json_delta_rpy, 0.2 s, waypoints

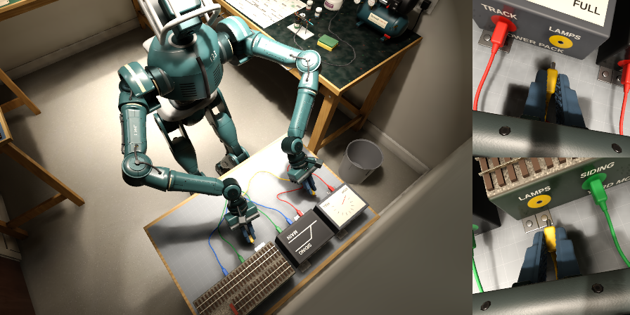R 643 -172 51, 62 -9 -78, -13 -99 0, 12. L 641 132 52, 64 5 -77, 8 -100 0, 12. Base. Camera 847 -353 1057, -43 29 -86, 60 80 -3

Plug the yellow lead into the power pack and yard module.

{"right": {"position": {"x": 10.8, "y": 2.0, "z": -3.1}, "rotation": {"roll": 0.5, "pitch": -0.1, "yaw": 5.2}, "grip": 0.00}, "left": {"position": {"x": 11.1, "y": -0.9, "z": -2.6}, "rotation": {"roll": 0.1, "pitch": 0.0, "yaw": -4.0}, "grip": 0.00}, "base": {"forward": -0.3, "left": 0.3, "turn_left": 0.0}}
